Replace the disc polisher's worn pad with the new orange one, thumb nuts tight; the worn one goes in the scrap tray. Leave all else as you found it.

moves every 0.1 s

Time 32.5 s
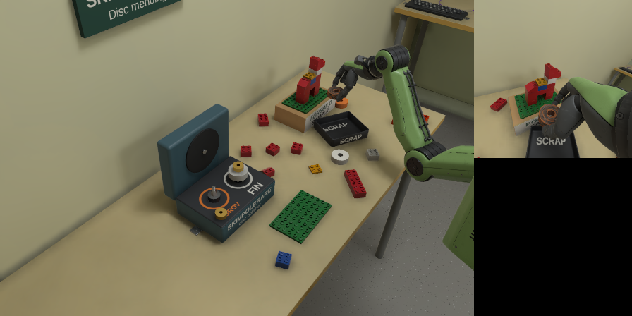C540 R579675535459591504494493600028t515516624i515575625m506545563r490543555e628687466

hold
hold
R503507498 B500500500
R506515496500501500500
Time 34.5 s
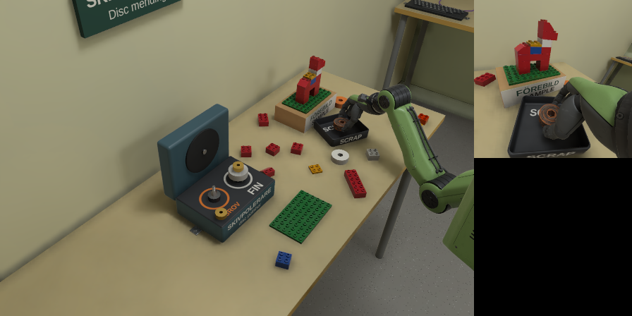C540 R587703532459591506499493600028t514517624i515575625m506545563r490543555e639704454

R500516500
R500511500t502509499i501491499
R500506500t500503500i500497500
Rt500499500i500501500
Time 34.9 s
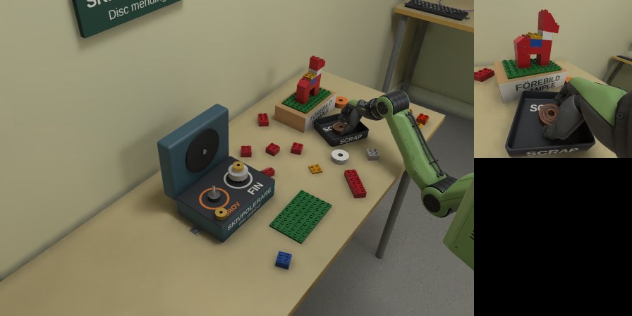C540 R587707532459591506499493600029t515517624i515576626m506545563r490543555e640706452

R500502500t499498500i500502500
Rt499496500i500502500
Rt499495500i500503500
Rt500493500i500504500m500499505r500498504
Rt500493500m500498507r500497506
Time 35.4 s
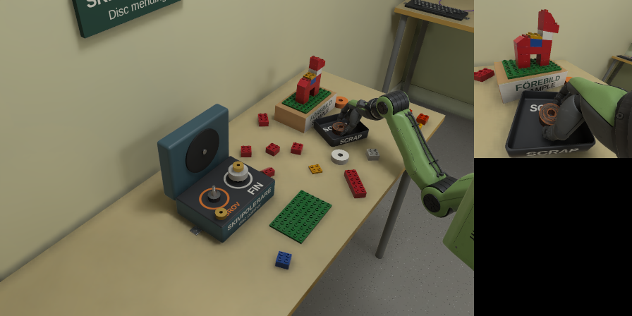C540 R587707532459591506499493600034t515514624i515582626m506544566r490542558e640706452

R500500500t500493500m500498507r500498507
R500491500m500500506r500499506
R500479500t499492500i500503500
R501472504500501500500t500496500i500505500m500501503r500500503
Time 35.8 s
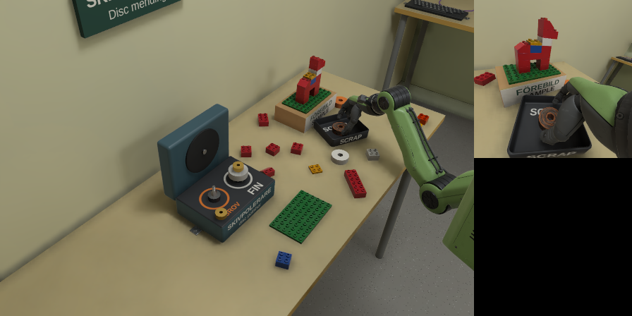C540 R587701532459591506499493600043t515506624i515584626m506543573r490540565e639704453

R503473510500503500500t500499500
R506483525500506501500r500500501
R510493539500508501500
R512500548500509501500
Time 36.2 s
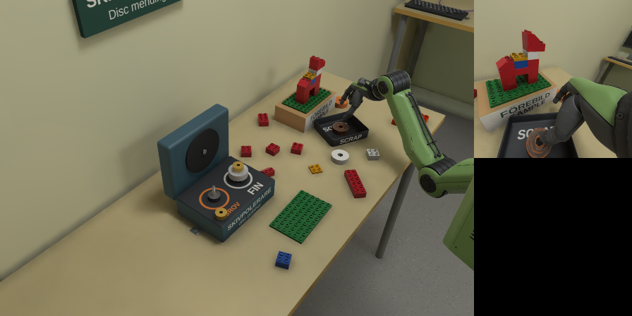C540 R590695544459591509508493599045t515506624i515587626m506544574r490540566e639697462

R513503552501509501500
R513504550501508501500
R513504546501506500500
R510503534500504500500
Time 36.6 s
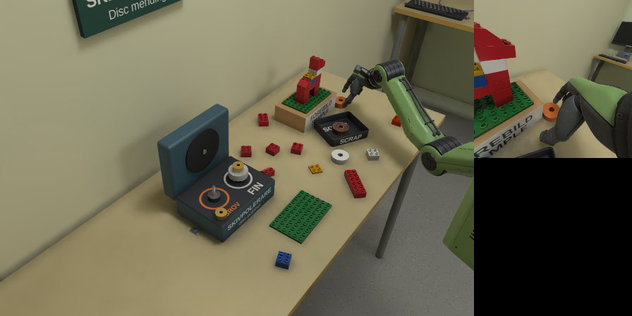C540 R595697564460591514518493598045t515506624i515588626m506544574r490540566e641687472

R507502521500503500500
R504501510
R503500505
hold
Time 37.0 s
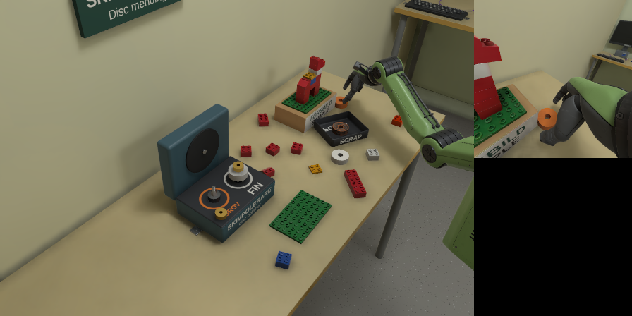C540 R597697568460591514520493598045t515506624i515588626m506544574r490540566e641683475

hold
hold
R499503502501502502500
R499507505501503505500
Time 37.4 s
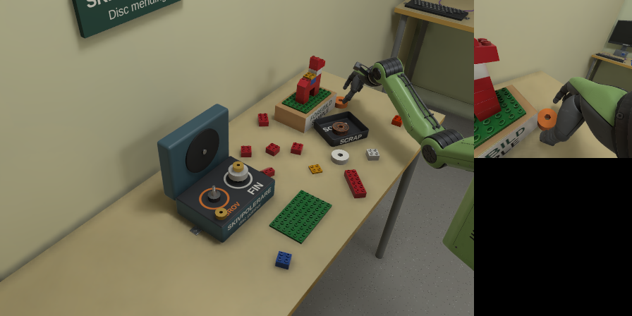C540 R596698569459590515521493598045t515506624i515588626m506544574r490540566e641683475

R499513508502505507500
R499516510502505508500
R499517508502504506500
R500517504501502504500t500505500i500497500
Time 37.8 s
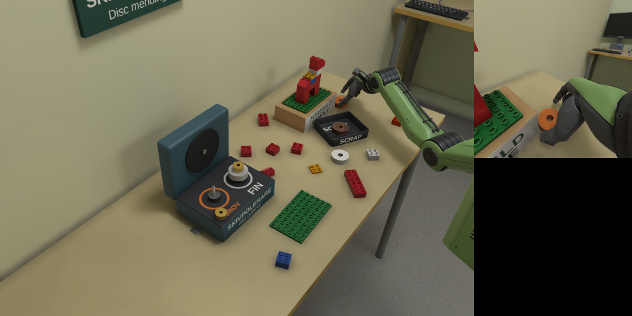C540 R596705573452585521529493596045t515506624i515587626m506544574r490540566e642685474

R500514501t500506500i500491499
R500509501i500491500
R500504500500500500500t500505500i500495500
Ri500498500
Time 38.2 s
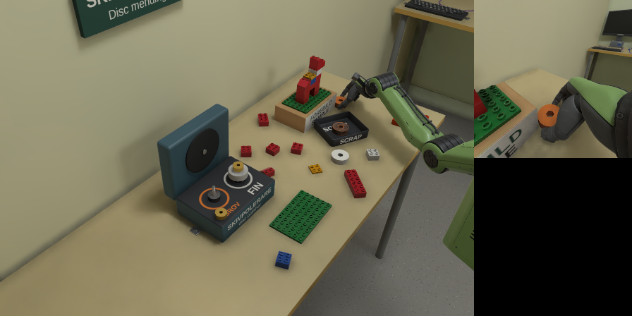C540 R596708573451584521529493595034t516512624i515579625m506544574r490540566e642686473

hold
Ri500496500
Rt500507499i501491499m500500497r500500498
Rt500512499i501487498r500500497
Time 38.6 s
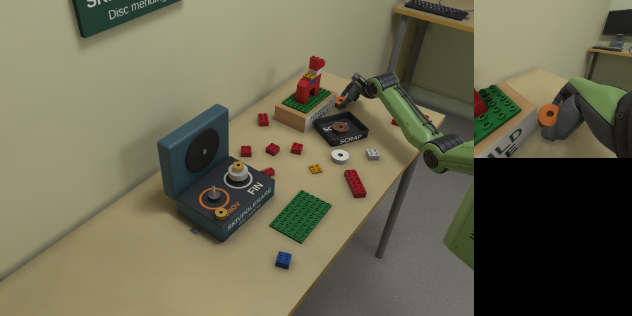C540 R596708573451585521529493595031t516514624i515576625m506544573r490540565e642686473

Rt500509500i501491499m500500497r500500497
R500500501499498497500t499508500i500493500m500500497r500500497
R499500501499496494500t499505500i500496500m500500497r500500497
R499500501498493491500t499504500i500497500m500500497r500500497
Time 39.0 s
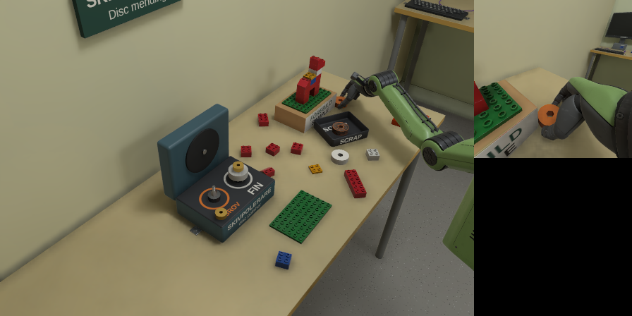C540 R596708573454587519526493596030t516514625i515575626m506544569r490540561e642684474

R499500501497491488500t499503500r500501498
R498500502498489487500t498502500i500498500m499500500r500501500
R498500501499488487500t498502500m500500502r500500502
R499500501499488488500t499501500
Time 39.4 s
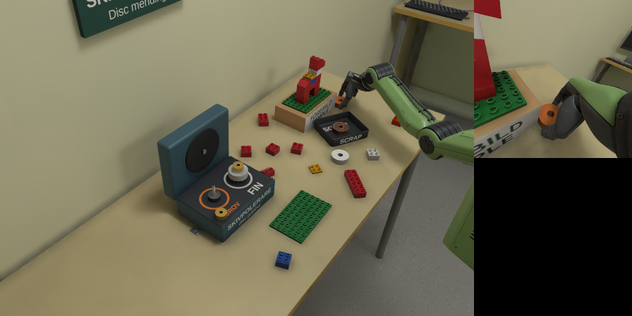C540 R595708573470595509508493599031t516514625i515576626m506544569r490541561e639677477

R499500501499488488500i501498499m500500502r500500502
R499500501500488489500m500500502r500500502
R498500501501490491500m500500502
R499500500501492494500i500499500
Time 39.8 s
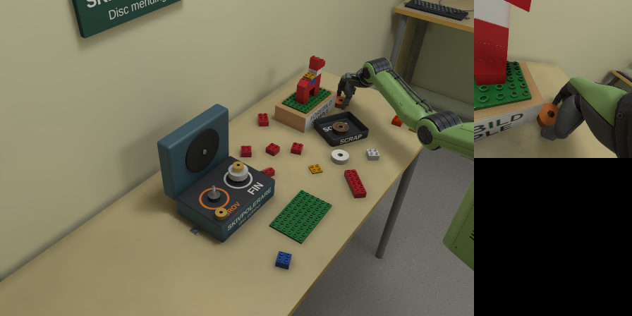C540 R595708573482598505492493599032t516513625i515576625m506544571r490541563e637671480

R499500500501495496500t498503499i500497500m500500501r500500501
R500501500t498508499i500493500m500500499r500499500
Rt499512498i501488498m500500497r500500497
R501497500t500513499i501487498
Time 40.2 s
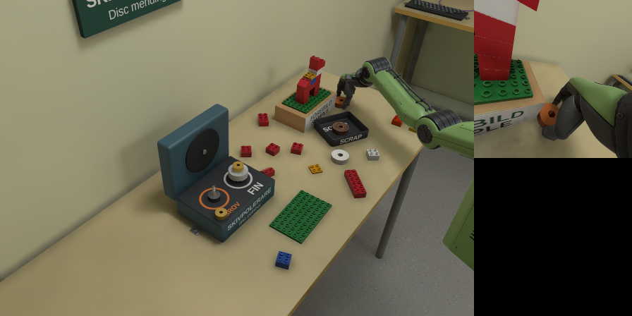C540 R595708573485599505488493599030t515515624i515576625m506544570r490540563e636670480

R502491500t501513499i501486498m500500497r500500497
R504480501500501500500i501487498m500500497r500500497
R506471500t501513498m500500497
R506466498500501500500m500500497r500501497
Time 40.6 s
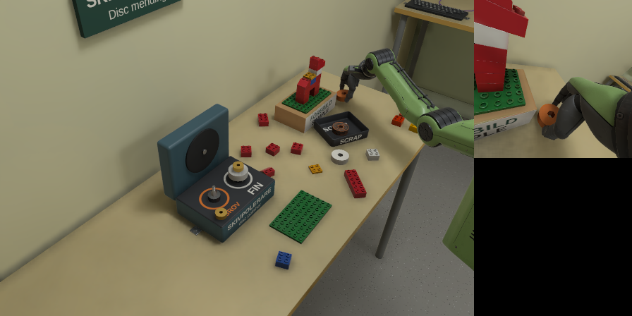C540 R597699573485599506489493599028t515516624i515574625m506544566r490541558e637669480

R505465493
R500466481m500501498
R494470468500498500500t501512498m500501498r500501499
R488474459500495500500
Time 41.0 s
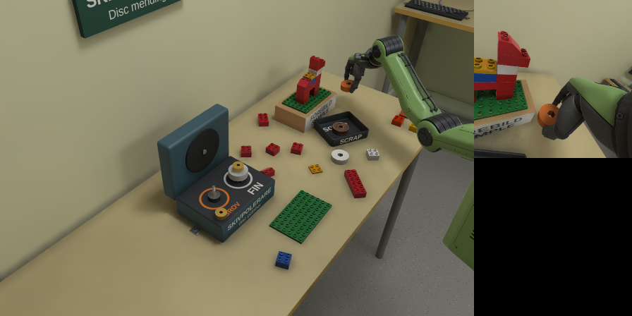C540 R596685564485599506487492599029t515516624i515574625m506545563r490542556e637672479

R486477456499494500500
R486479458499493500500
R487481462499493499500
R490486472499494500500
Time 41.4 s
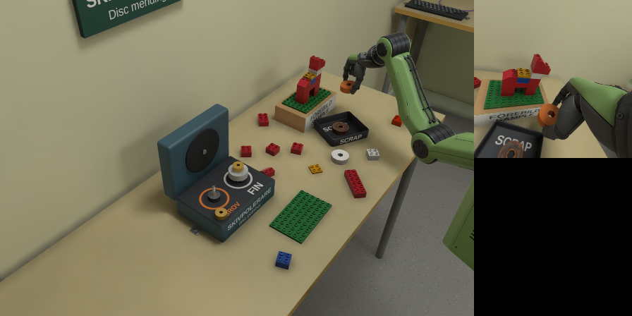C540 R591676547485599504478492597029t515516624i515574625m506545563r490542556e633679474

R493492482
R496497491499498500500
hold
hold
hold
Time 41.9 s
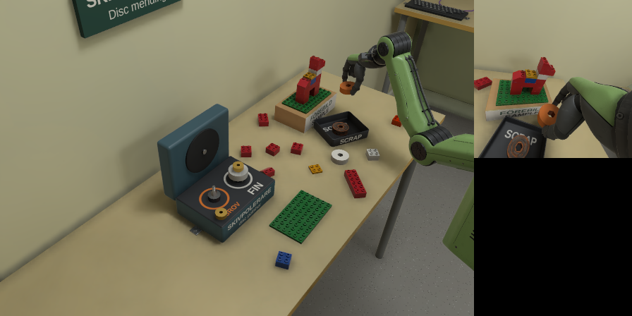C540 R590675544485599503476493597029t515516624i515574625m506545563r490542556e632679473

B499500503
B496500511
B492500524
R499499499 B489500538
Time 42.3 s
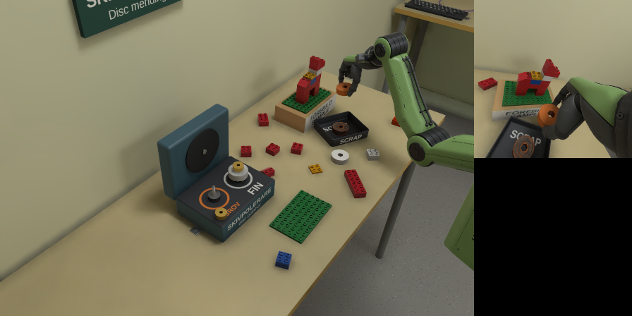C540 R585675541485599503473493596029t515516624i515574625m506545563r490542556e629679472

R498499499 B485499549
B482499559
B479499566
R500499499 B477499572
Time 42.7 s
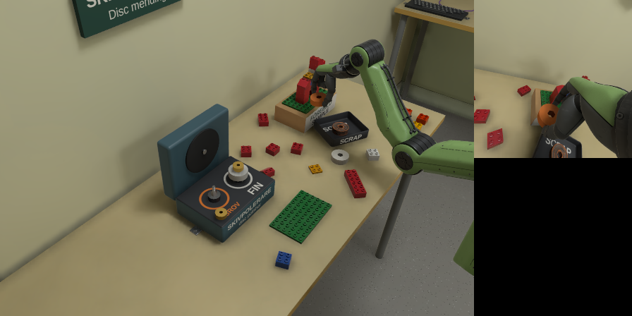C540 R561675524484599500457493590029t515516624i515574625m506545563r490542556e616679463

Rt502513499r500501500 B475498576
B475498579
B476498578
B477498574
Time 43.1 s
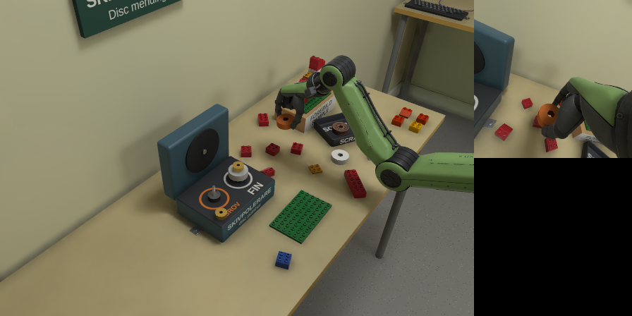C540 R534675494485599496437493578029t516516625i515574625m506545563r490543556e601679448

Rt500511498i501489498 B478498570
Rt500510498i501490498 B479499563
Rt500509499i501491499 B482499555
R501500500t500511499i501490499 B486499545
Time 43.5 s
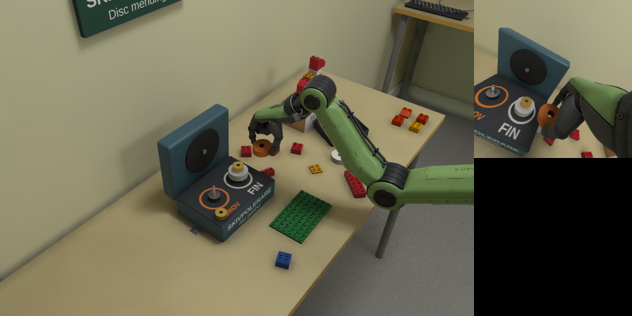C540 R518675469486599494425493566029t516515624i515574625m506545563r490543556e592679433

Rt501513498i502489498 B490499534
R500501501i502488498 B493499521
Rt500511499i501489498 B497500509
R501500501i501489498
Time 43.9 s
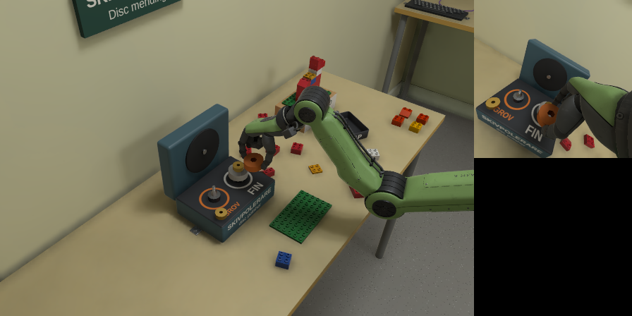C540 R513675455486599493420493559029t516516624i515574626m506545563r490543556e590679427

hold
R499500500
hold
hold
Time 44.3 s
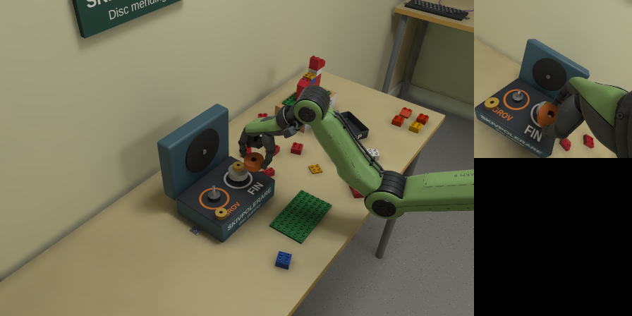C540 R513675455486599493420493559029t516515625i515574625m506545563r490543556e590679427

hold
R490500495500497500500
R479500489500495500500
R466500482500492500500
